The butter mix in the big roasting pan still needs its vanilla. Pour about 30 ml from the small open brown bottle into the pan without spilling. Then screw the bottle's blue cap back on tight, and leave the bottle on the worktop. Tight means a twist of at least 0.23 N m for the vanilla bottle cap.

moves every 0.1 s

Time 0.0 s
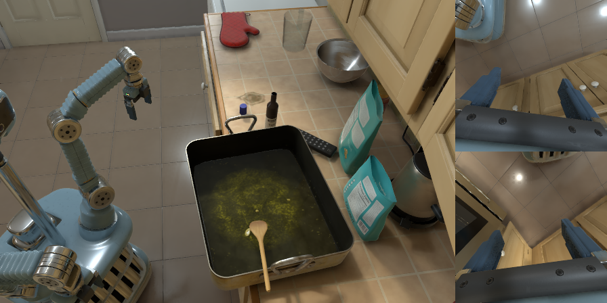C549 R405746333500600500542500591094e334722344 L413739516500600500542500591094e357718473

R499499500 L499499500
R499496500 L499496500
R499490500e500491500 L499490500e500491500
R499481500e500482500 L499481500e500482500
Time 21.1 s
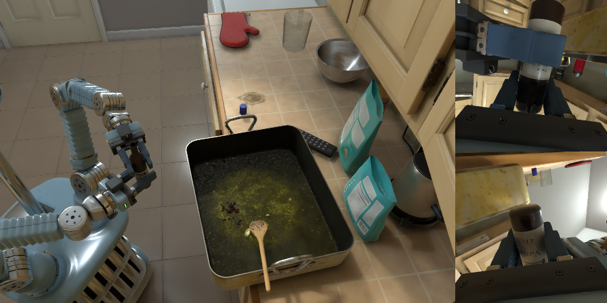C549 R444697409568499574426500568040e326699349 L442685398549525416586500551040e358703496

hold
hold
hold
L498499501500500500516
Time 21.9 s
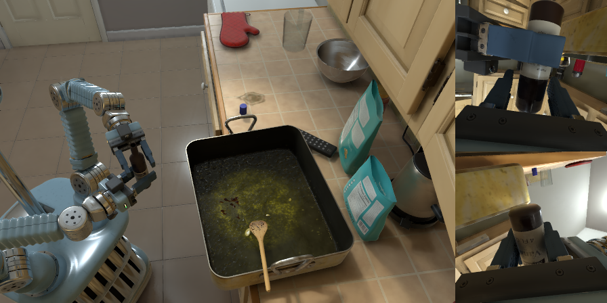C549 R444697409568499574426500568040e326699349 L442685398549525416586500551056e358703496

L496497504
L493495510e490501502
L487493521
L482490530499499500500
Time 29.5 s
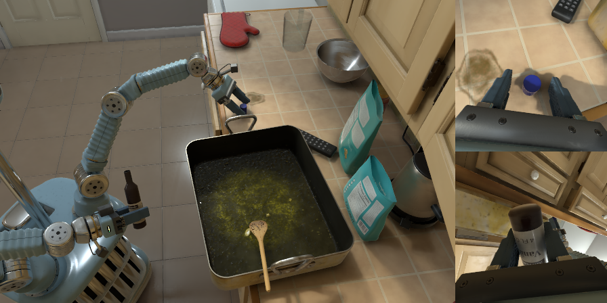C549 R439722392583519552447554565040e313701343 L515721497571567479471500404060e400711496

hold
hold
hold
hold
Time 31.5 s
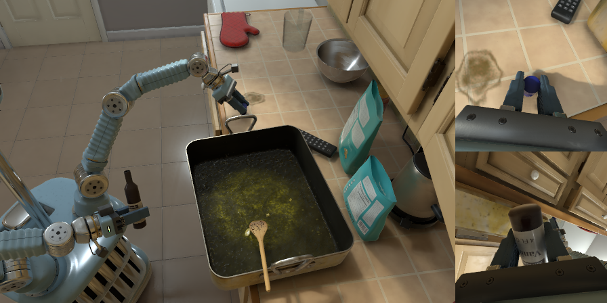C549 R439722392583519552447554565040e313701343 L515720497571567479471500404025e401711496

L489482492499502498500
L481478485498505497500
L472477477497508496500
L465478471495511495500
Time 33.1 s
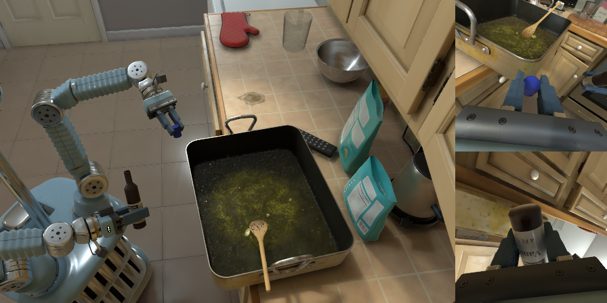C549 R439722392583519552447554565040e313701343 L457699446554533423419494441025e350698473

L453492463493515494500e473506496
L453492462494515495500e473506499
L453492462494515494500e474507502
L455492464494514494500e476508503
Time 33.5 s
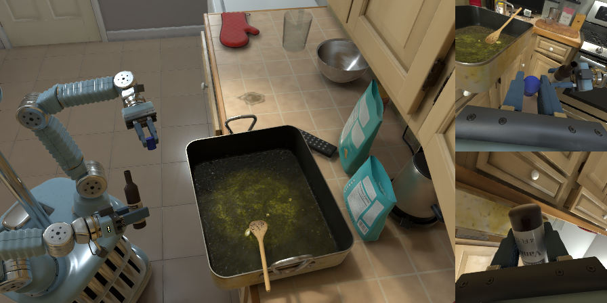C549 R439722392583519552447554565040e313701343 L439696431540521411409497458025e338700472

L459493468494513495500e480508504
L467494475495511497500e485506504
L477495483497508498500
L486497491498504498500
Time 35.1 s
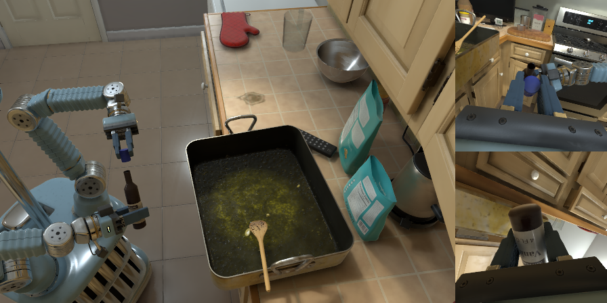C549 R439722392583519552447554565040e313701343 L425694419526512404404500474025e331703473

hold
hold
hold
hold
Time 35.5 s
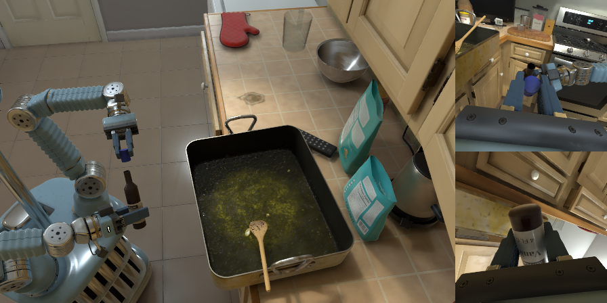C549 R439722392583519552447554565040e313701343 L425694419526512404404500474025e331703473

hold
hold
hold
hold
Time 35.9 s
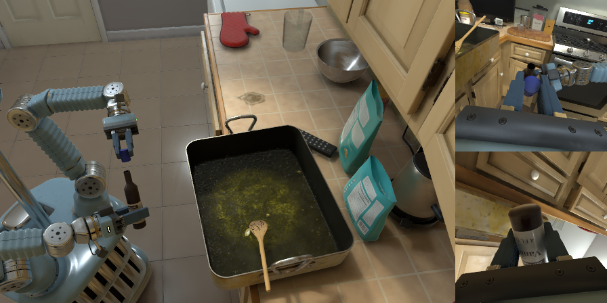C549 R439722392583519552447554565040e313701343 L425694419526512404404500474025e331703473

hold
hold
hold
hold
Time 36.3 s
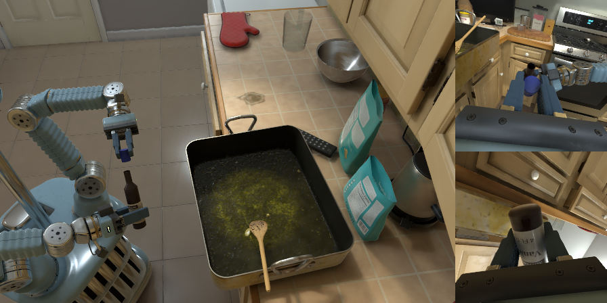C549 R439722392583519552447554565040e313701343 L425694419526512404404500474025e331703473

hold
hold
hold
hold
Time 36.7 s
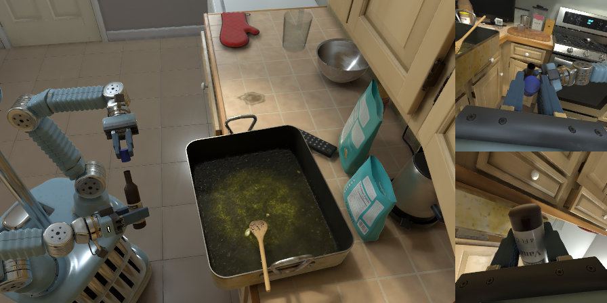C549 R439722392583519552447554565040e313701343 L425694419526512404404500474025e331703473

hold
hold
hold
hold
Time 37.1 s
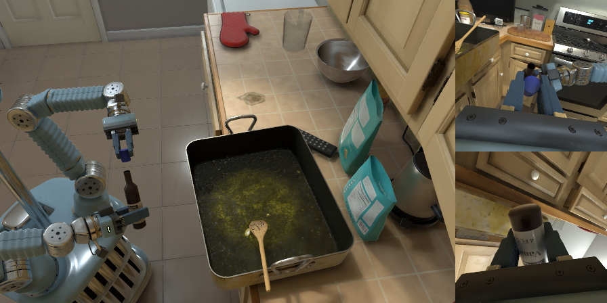C549 R439722392583519552447554565040e313701343 L425694419526512404404500474025e331703473

hold
hold
hold
hold
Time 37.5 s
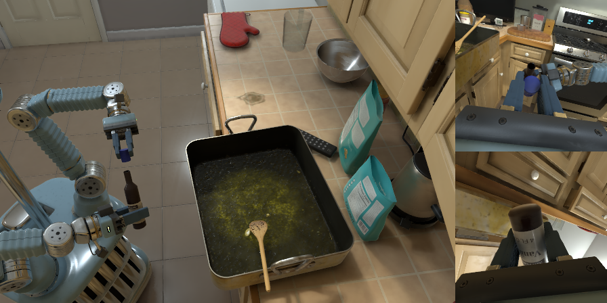C549 R439722392583519552447554565040e313701343 L425694419526512404404500474025e331703473

hold
hold
hold
hold
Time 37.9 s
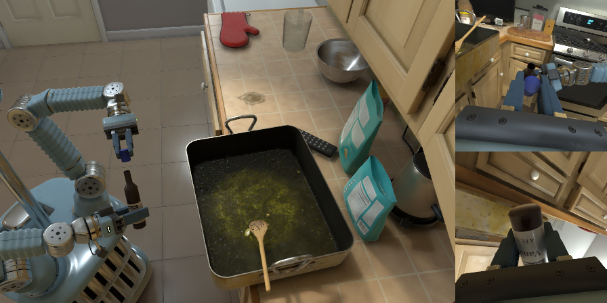C549 R439722392583519552447554565040e313701343 L425694419526512404404500474025e331703473

hold
hold
hold
hold
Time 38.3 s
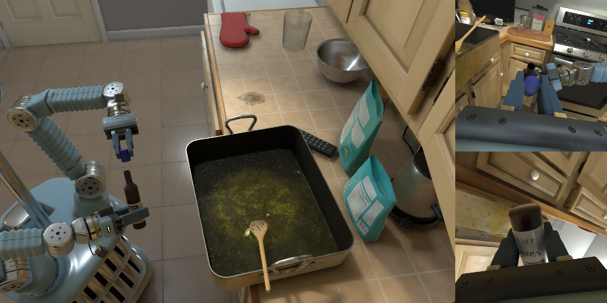C549 R439722392583519552447554565040e313701343 L425694419526512404404500474025e331703473

hold
hold
L500496497
L501493492
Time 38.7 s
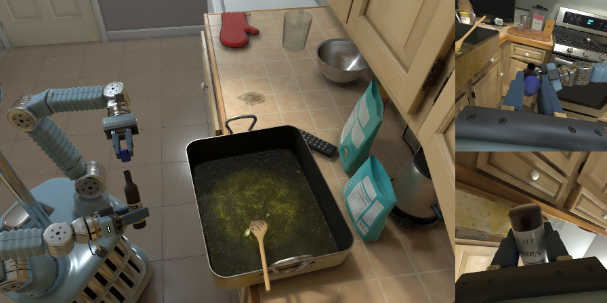C549 R439722392583519552447554565040e313701343 L425694418526512404404500474025e331703473

L503489485
L504486480
L504487479
L504490482
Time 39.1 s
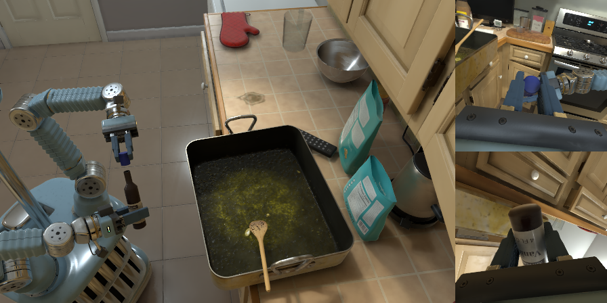C549 R439722392583519552447554565040e313701343 L427690411526513404404500474025e334702473

L502494488
L501497493
L500498497
hold
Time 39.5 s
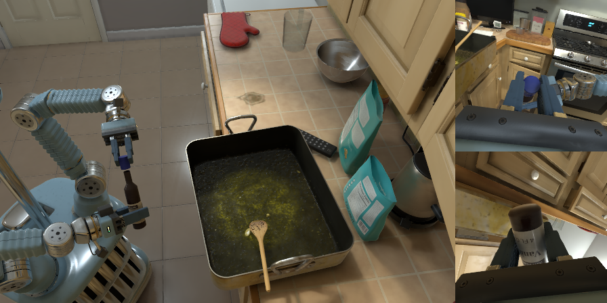C549 R439722392583519552447554565040e313701343 L428689407526512404404500474025e336701472

hold
hold
hold
hold
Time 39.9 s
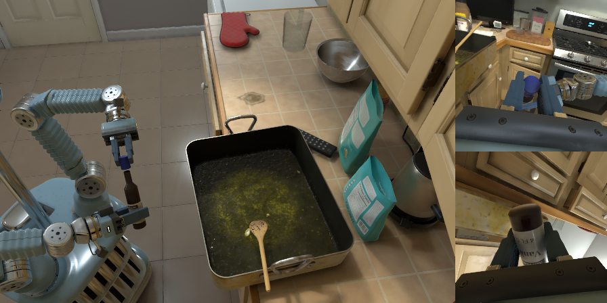C549 R439722392583519552447554565040e313701343 L428688407526512404404500474025e336701472

hold
hold
hold
L499499500
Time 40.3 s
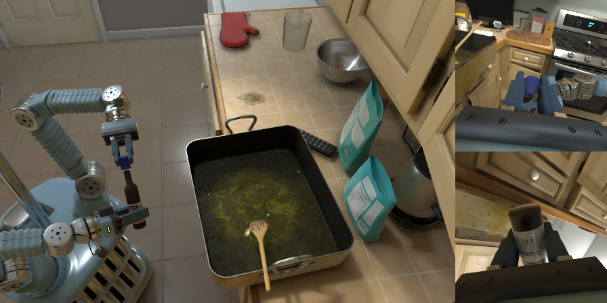C549 R439722392583519552447554565040e313701343 L428688407526512404404500474025e336701472

L499501499
L499503498
L500503497
L500503497
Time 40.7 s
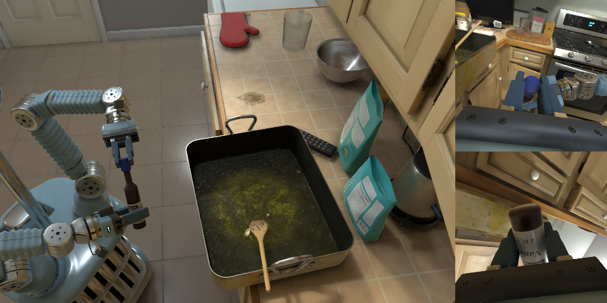C549 R439722392583519552447554565040e313701343 L428690407526512404404500473025e336701472

L500503497
L499503497
L499504497
R499498501 L499498501500500500500
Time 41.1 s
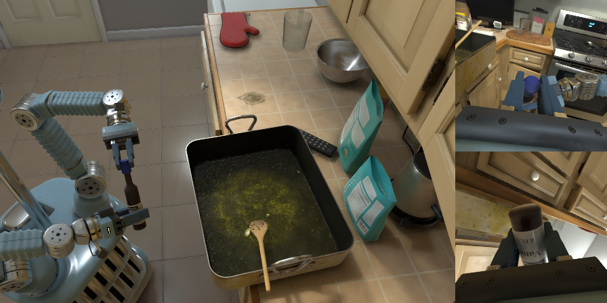C549 R439723391583519552447554565040e313701343 L428691406527511404404500473025e336701473

L499498501
L499498501501500500500
hold
hold
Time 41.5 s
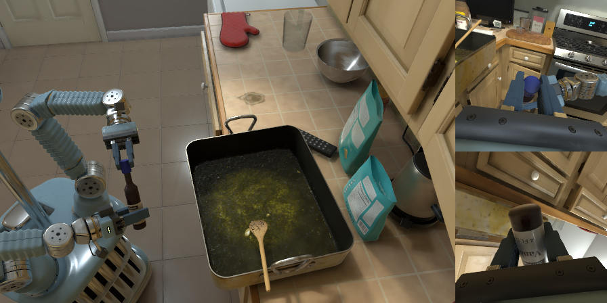C549 R439723392583519552447554565040e313701343 L428691406526512404404500473025e336701473

hold
hold
L499499499
L500500498
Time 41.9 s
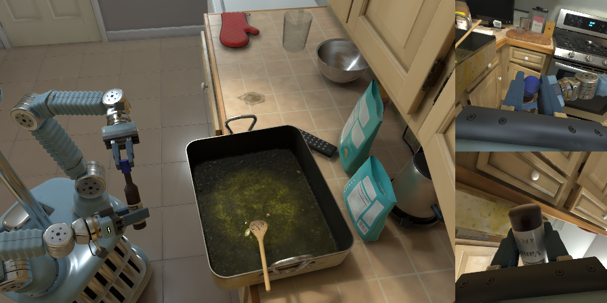C549 R439723391583519552447554565040e313701343 L428691406526512404404500473025e336701473

hold
hold
L499499502
hold
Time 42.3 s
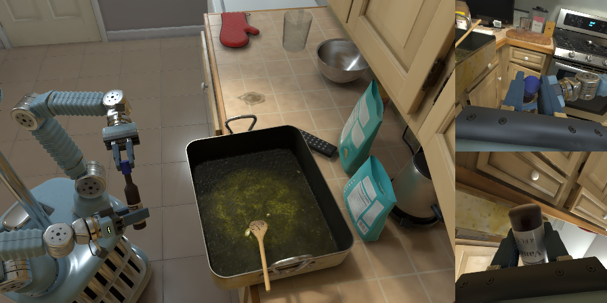C549 R439723391583519552447554565040e313701343 L429691405526512404404500473025e336701473

L498499501
R499498500 L497499500
hold
L498498499
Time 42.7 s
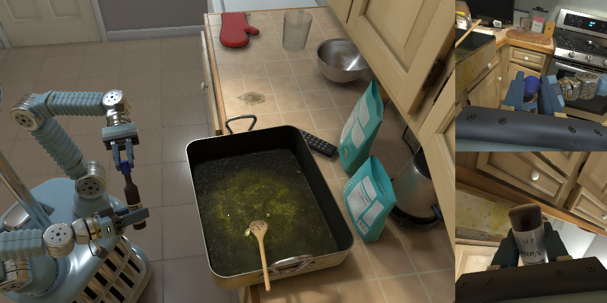C549 R439723391583519552447554565040e313701343 L428691405527512404404500473025e335702473

L500498499
hold
hold
L499499501
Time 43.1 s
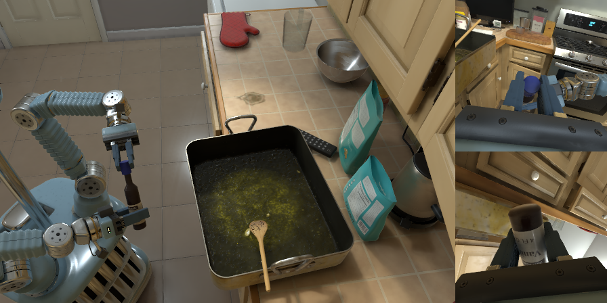C549 R439723391583519552447554565040e313701343 L429691405526512404404500473025e336701473

hold
hold
L499498501
hold
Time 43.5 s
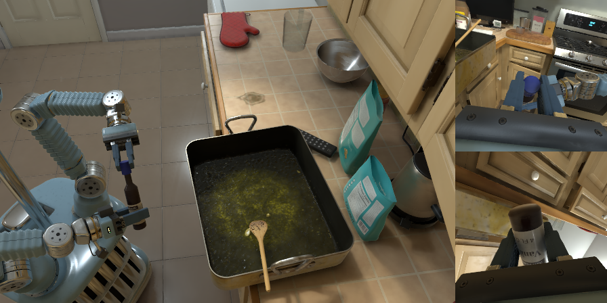C549 R439723391583519552447554565040e313701343 L429691405526512404404500473025e336701473

hold
L499499500
L499501499
L500503498
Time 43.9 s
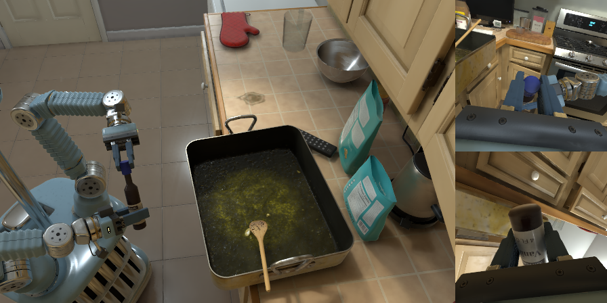C549 R439723391583519552447554565040e313701343 L429691405526512404404500473025e336701473

L500503497
L500503497
L499503497
L500504498
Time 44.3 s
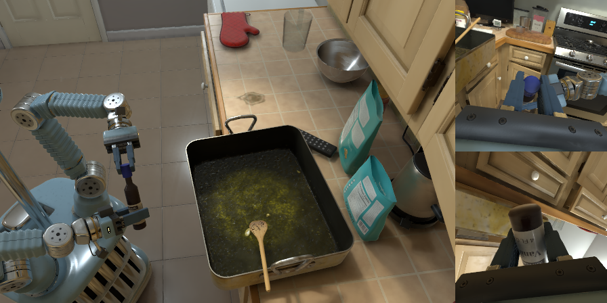C549 R439723391583519552447554565040e313701343 L429693404526512404404500473025e336701473

L500504497
L500504497
L500503497
L500503498
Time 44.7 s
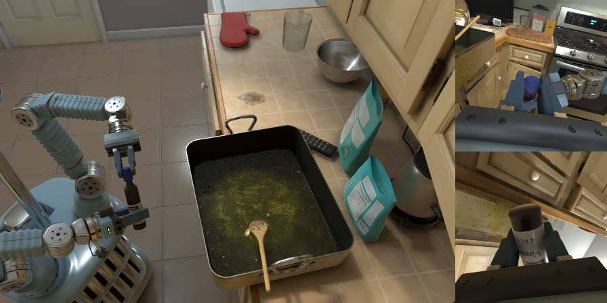C549 R439723391583519552447554565040e313701343 L429695402526512404404500473025e336701473

L500503498
L500503497
L499503497
L499504497
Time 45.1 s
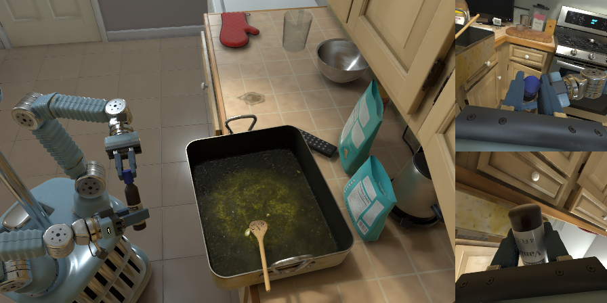C549 R439723391583520552447554565040e313701343 L430697401527512404404500473025e336701473

R499498501500500500500 L499498501
hold
hold
hold
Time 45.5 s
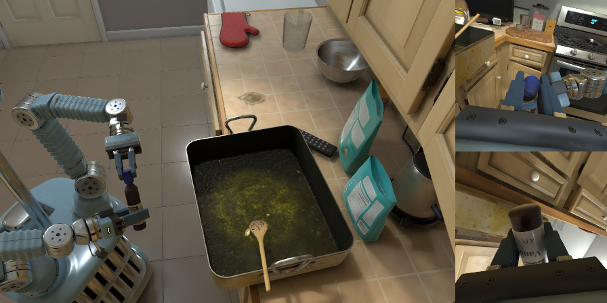C549 R439723391583520552447554565040e313701343 L430697402526512404404500473025e337701473

hold
hold
hold
L498499500500500500510
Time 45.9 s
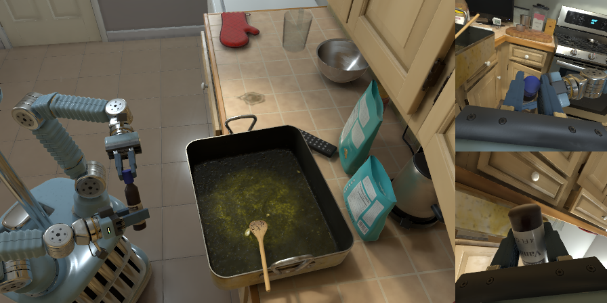C549 R439723391583520552447554565040e313701343 L430697402526512404404500473025e337701473

hold
hold
hold
L499498501501500500500
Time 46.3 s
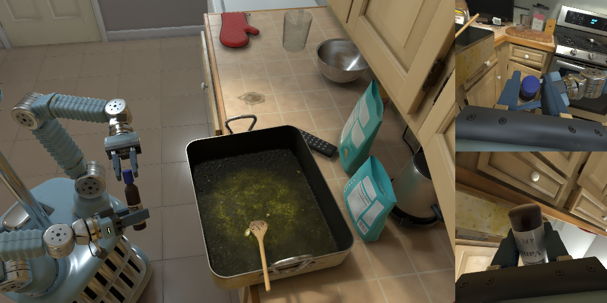C549 R439723391583520552447554565040e313701343 L429697401526512404404500473035e336701473

L499499501503500501500
L500499500507500502500
L500500500513500503500
L499501500517500504500
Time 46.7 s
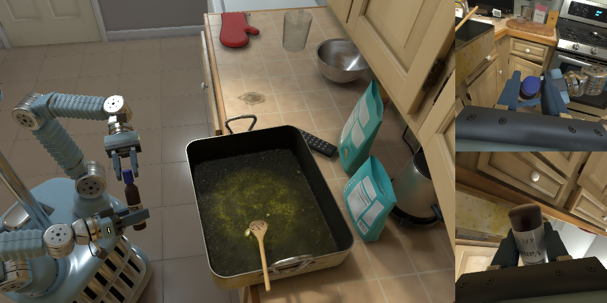C549 R439723391583520552447554565040e313701343 L430697401526522406404500474035e338701472

L499502500519500505500
L499502500520500505500
L500501501520500505500
L499501501520499505500e518495484
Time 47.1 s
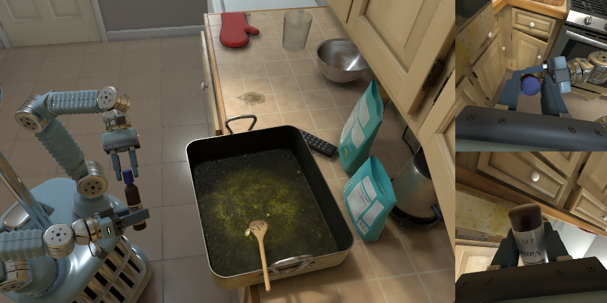C549 R439723391583520552447554565040e313701343 L430698401523549416404501474035e343699467

L499502501520500505500
L499502501520500505500
L499502502519500505500
L499501502518500505500
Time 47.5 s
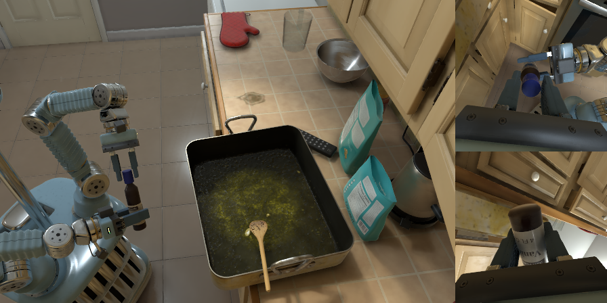C549 R439723391583520552447554565040e313701343 L430700402519572433404501473035e352697461

L499500502514500504500
L499500502510500503500
hold
hold
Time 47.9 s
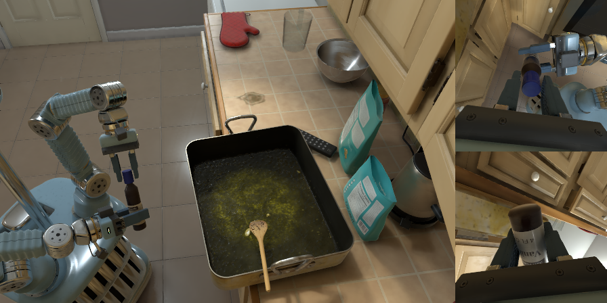C549 R439723391583520552447554565040e313701343 L430700402516582445404500473035e358697457

L499499500500500500500
L499499500500500500465
hold
L499498501
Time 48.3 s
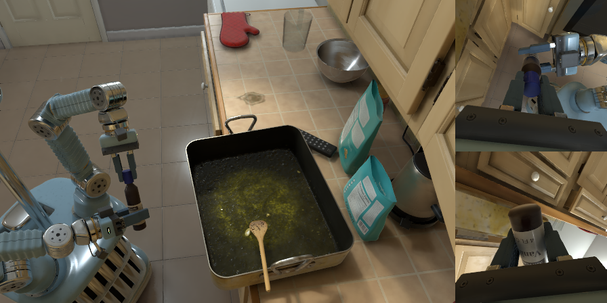C549 R439723391583520552447554565040e313701343 L430700402516582445404500473025e358697457

hold
hold
hold
L499498501500501499500
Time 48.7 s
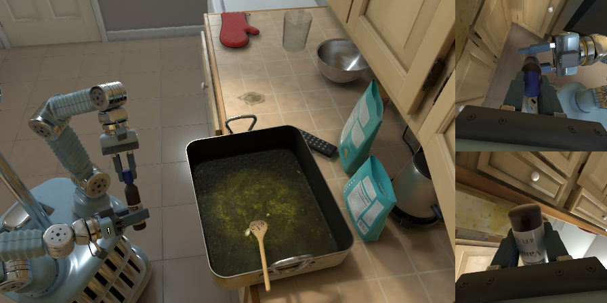C549 R439723391583520552447554565040e313701343 L430700402516582445404500473025e358697457

L499498501502508494500
L499498501503517489500
L499498501505527482500
L499499501506534477500
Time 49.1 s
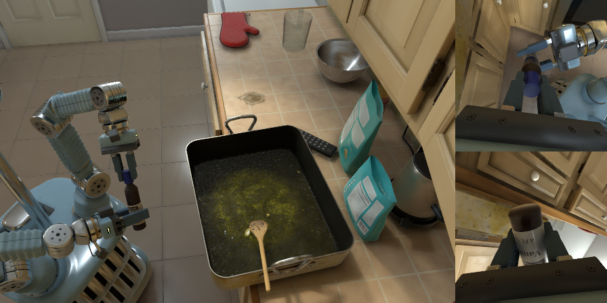C549 R439723391583520552447554565040e313701343 L430700402516582445401515494025e359696460

L499498501507541472500
L499498501508545470500
L499498501509547469500
L499498501509547468500
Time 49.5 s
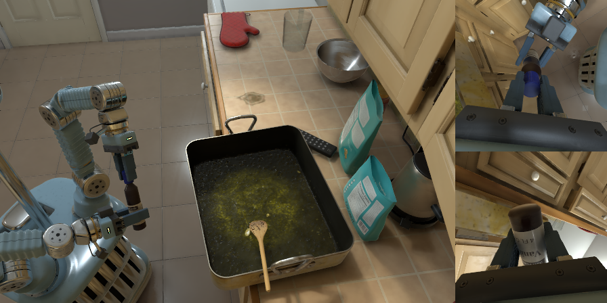C549 R439723391583519552447554565040e313701343 L430700402516582445429548551025e364696469

L499498501509548468500
L499498501509548468500
L499498501509547468500
L499498502509547468500
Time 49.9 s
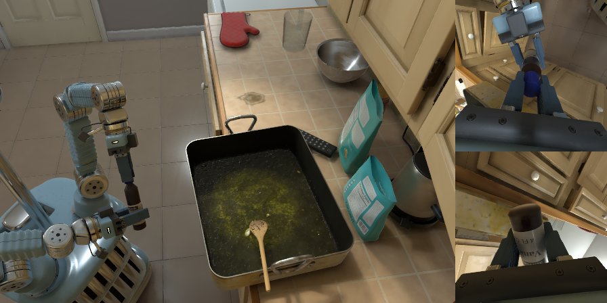C549 R439723391583519552447554565040e313701343 L430700402516582445501556583025e371698478

L499498502509547468500
L499498501509547468500
L499498501509547468500
L499498501509547468500
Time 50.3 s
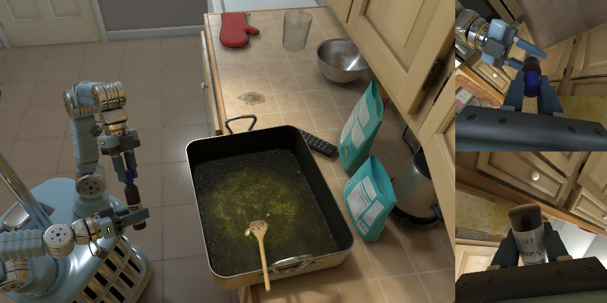C549 R439723391583519552447554565040e313701343 L430700402516582445572529563025e376699481

L499498502509546468500
L499498502509546468500
L498497502509547468500
L499498502509547468500
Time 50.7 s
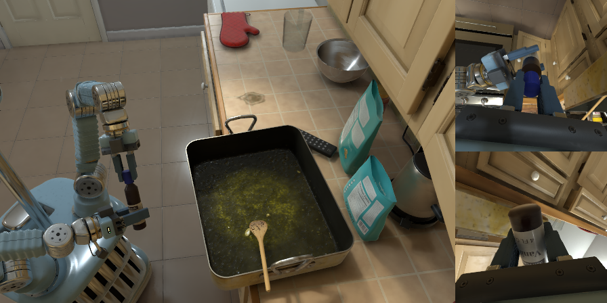C549 R439723391583519552447554565040e313701343 L430701402515582445599485505025e377699482

L499497502509547467500
L498497501509545468500
L499497501508541472500
L499497502506534476500
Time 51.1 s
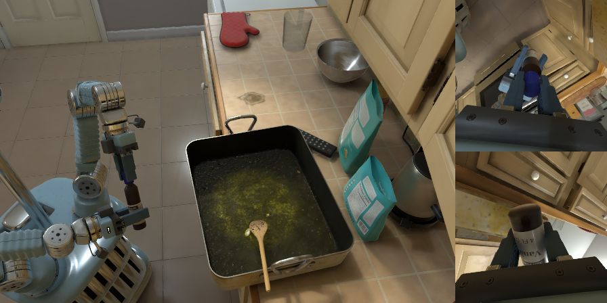C549 R439723391583519552447554565040e313701343 L430701402515582445568451446025e378699482

L499497502505526482500
L498497502504520485500
L499497501503516489500
L499497502502512491500
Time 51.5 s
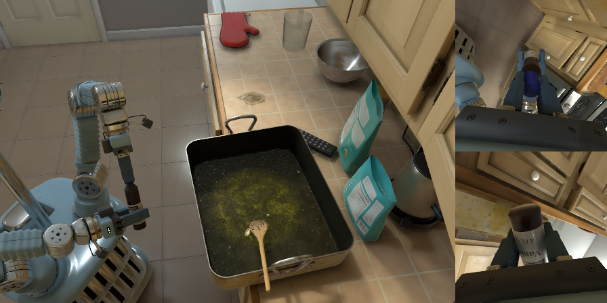C549 R439723391583519552447554565040e313701343 L430701402515582445536443426025e378699483

L499497502502508494500
L498497502501506495500
L499497502501505496500
L499497502501504497500
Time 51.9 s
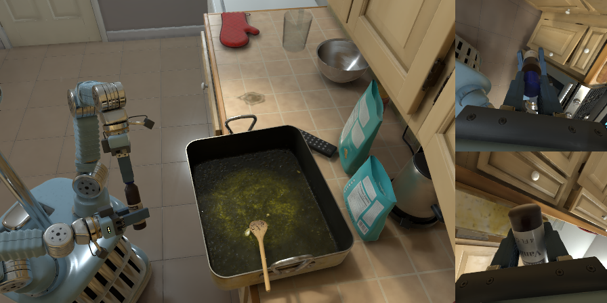C549 R439723391583519552447554565040e313701343 L430701402515582445524443422025e377699483

L499497501501502498500
L499497502500502498500
L498497502500502498500
L498497502500502498500
